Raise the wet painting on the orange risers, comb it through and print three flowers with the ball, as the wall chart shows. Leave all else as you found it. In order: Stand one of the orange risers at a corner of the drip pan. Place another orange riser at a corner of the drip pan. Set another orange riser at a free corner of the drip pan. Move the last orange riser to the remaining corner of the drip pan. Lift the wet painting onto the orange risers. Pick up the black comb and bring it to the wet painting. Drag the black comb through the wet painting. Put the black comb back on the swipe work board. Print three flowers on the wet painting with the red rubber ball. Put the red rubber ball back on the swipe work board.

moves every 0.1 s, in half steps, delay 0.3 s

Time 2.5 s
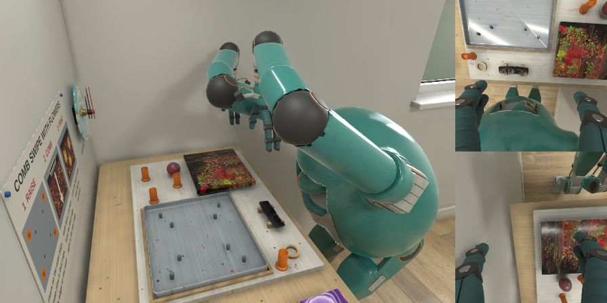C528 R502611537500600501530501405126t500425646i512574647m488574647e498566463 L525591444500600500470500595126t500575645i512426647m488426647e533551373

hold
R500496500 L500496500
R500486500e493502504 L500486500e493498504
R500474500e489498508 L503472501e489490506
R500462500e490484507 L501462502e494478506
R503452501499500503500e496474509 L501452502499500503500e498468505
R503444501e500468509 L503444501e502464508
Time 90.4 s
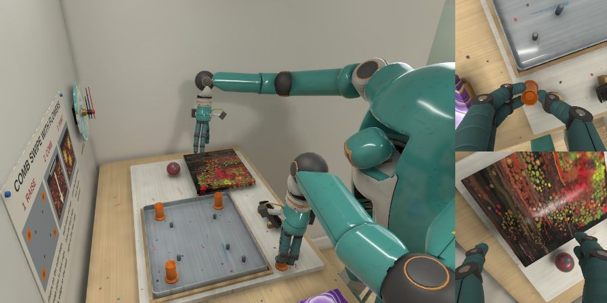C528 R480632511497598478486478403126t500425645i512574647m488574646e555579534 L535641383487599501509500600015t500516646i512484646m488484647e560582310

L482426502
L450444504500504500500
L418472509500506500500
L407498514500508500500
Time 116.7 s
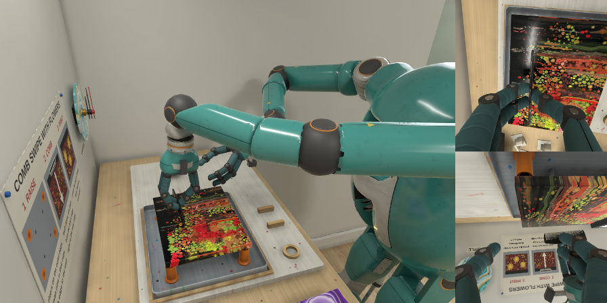C528 R486617444422554468537497407082t500446645i512547646m488544647e553568534 L470618401486599496593515534000t500507644i512492646m488492646e540561362

R457500595506508480500t500502500i500494500m500495500 L485506497494504511500
R457500595508508480500t500503500i500499500m500499500
R456502589508510480500t500505500
R451512580509512476500t500501500i500501500
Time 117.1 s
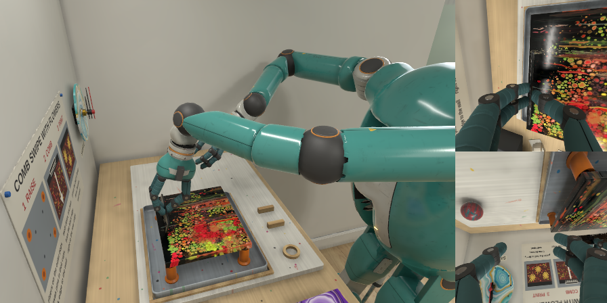C528 R477617466429566475530496405073t500452646i512542646m488542647e559557540 L463621399469595490590532529000t500507644i512492646m488492646e540562360

R449524568510512471500t500502500i500501500
R448532544510514469500t500502500
R452538523509514467500
R455538511510514469500 L500500498
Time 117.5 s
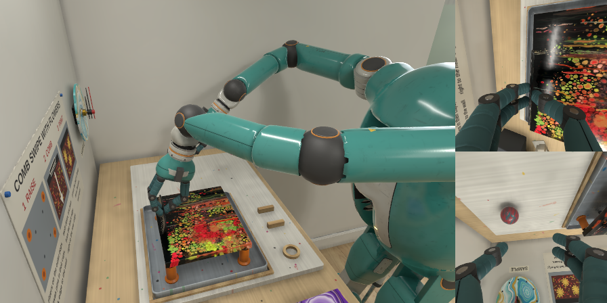C528 R467619485440579484522497403068t500456646i512540646m488540647e557553538 L463621399468594490590534528000t500507644i512492646m488492646e540562360

R461536510509512474500
R471528508506510480500
R481518506505506487500
R490508502
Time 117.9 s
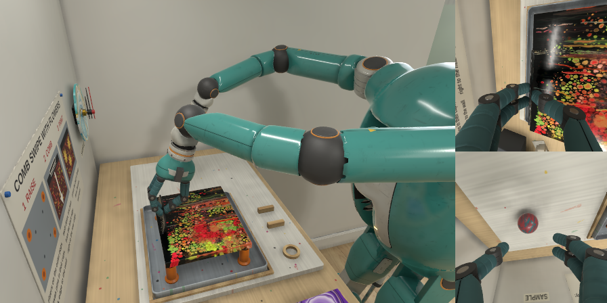C528 R458627490460591494512498401066t500457646i512541646m488540647e545558525 L463621399468594490590533528000t500507644i512492646m488492646e540562359

hold
hold
L500508498498498500500
L499518496
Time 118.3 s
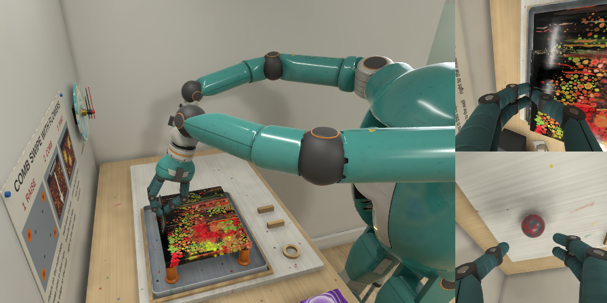C528 R455631491468595497509500400066t500457646i512541646m488540647e541560520 L463621399468594490590533528000t500507644i512492646m488492646e540562360

L500520498
L502518498498500500500
L502514500
L504510501
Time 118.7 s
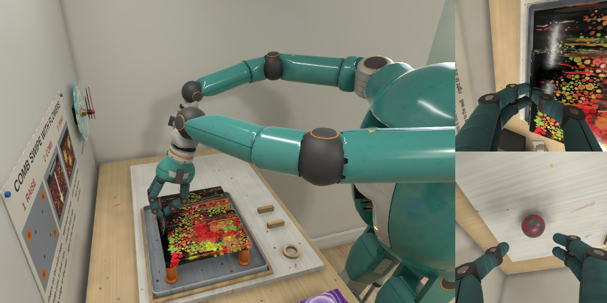C528 R455631491468595497509500400066t500457646i512541646m488540647e541560520 L463623399468594489590534528000t500507644i512492646m488492646e540563360

L517504505
L532502507
L544502513e501508467
L548502514
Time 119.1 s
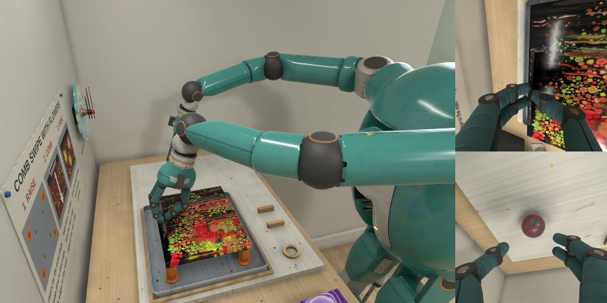C528 R455631491468595497509500400066t500457646i512541646m488540647e541560520 L464626399468594488590534528000t500507644i512492646m488492646e541564359

L548502516
L548502516
L550502514
L550502516
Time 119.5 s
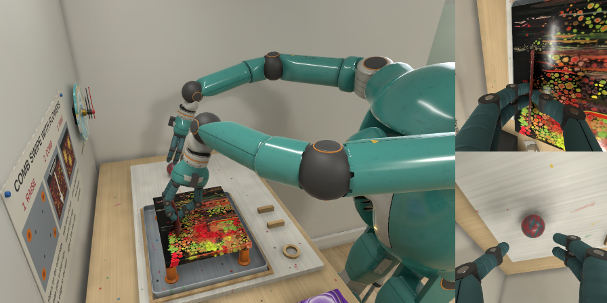C528 R455631491468595497509500400066t500457646i512541646m488540647e541560520 L472626401467594488589535528000t500507644i512492646m488492646e541565353

L548502514
L548502516
L548502516
L548502516
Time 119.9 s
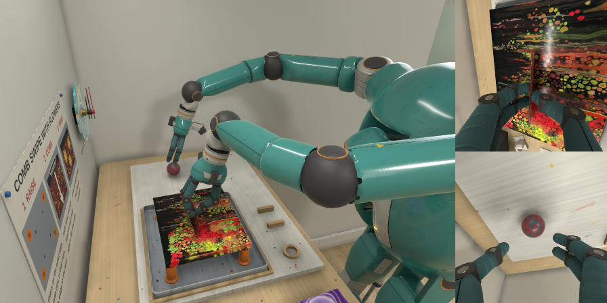C528 R455631491468595497509500400066t500457646i512541646m488540647e541560520 L484626405467594488589535528000t500507644i512492646m488492646e541565348

L548502516
L548502514
L548502514
L548504516
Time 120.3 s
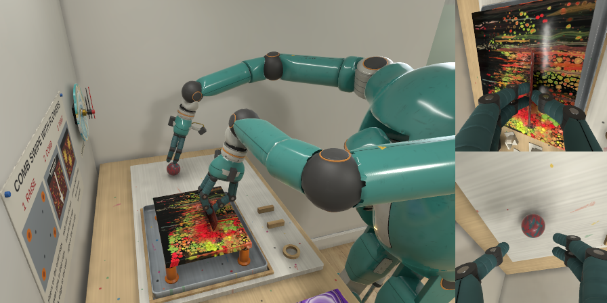C528 R455631491468595497509500400066t500457646i512541646m488540647e541560520 L495626409467594488589535528000t500507644i512492646m488492646e541565346

L548504516
L548502516499500496500e499512506
L549500518502500491500
L547500521503500487500
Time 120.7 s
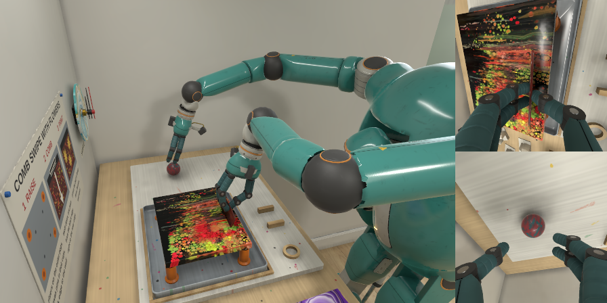C528 R455631491468595497509500400066t500457646i512541646m488540647e541560520 L505626412467594488589535528000t500507644i512492646m488492646e542566347

L541494522508500478500
L538492523510500469500
L533496522511500465500
L531504520511502465500
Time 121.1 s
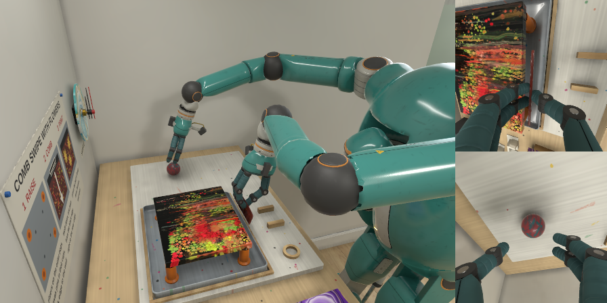C528 R455631491468595497509500400066t500457646i512541646m488540647e541560520 L516626416474596490592528528000t500507644i512492646m488492646e541568348

L528516519511502465500
L526524517511500465500
L524528515511500465500
L523530513511500465500
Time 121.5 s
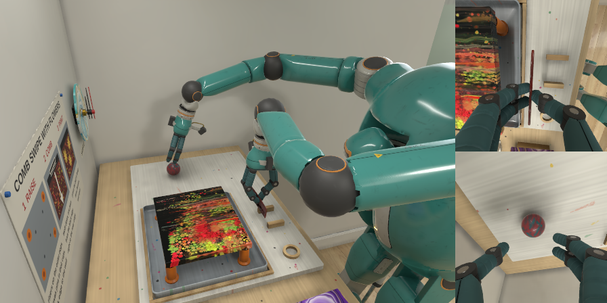C528 R455631491468595497509500400066t500457646i512541646m488540647e541560520 L524626421500600498596501529000t500507644i512492646m488492646e542572350

L523530513511500467500
L521528512510500471500
L516520509508500478500
L509514506505500485500
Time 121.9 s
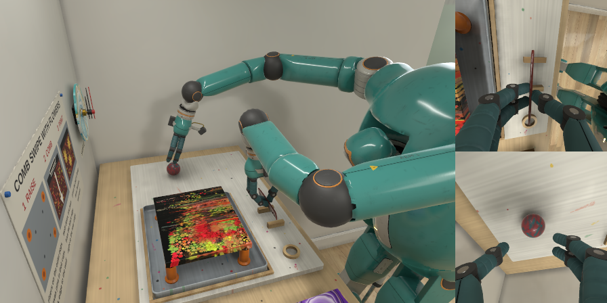C528 R455631491468595497509500400066t500457646i512541646m488540647e541560520 L530632424526596506592473528000t500507644i512492646m488492646e543580352

hold
hold
hold
L498506500499500504500
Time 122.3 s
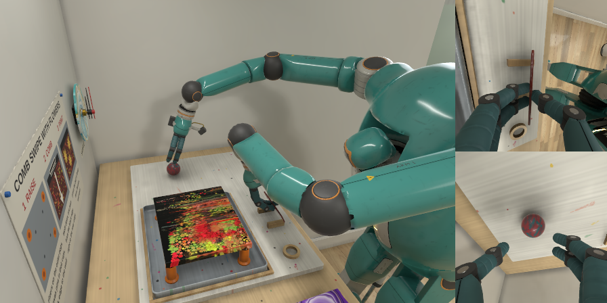C528 R455631491468595497509500400066t500457646i512541646m488540647e541560520 L534636426541591511587458526000t500507644i512492646m488492646e544584354

L497512503497500507500
L497512503497500507500
L497512503500500508500t500485492i500514493m500513494
Lt500495498i500505498m500505498
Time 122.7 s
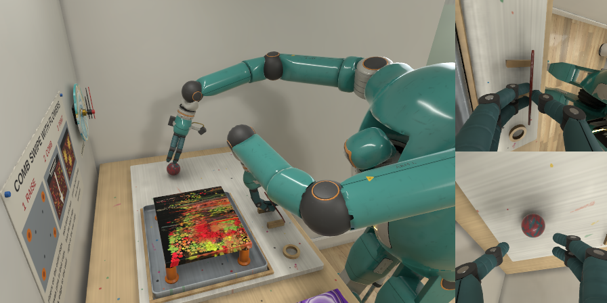C528 R455631491468595497509500400066t500457646i512541646m488540647e541560520 L534637426539591511588460526000t500507644i512492646m488492646e544584354

Lt500501500i500499500m500499500
Lt500502500i500498500m500498500
Lt500503500i500497500m500497500
Lt500504500i500496500m500496500
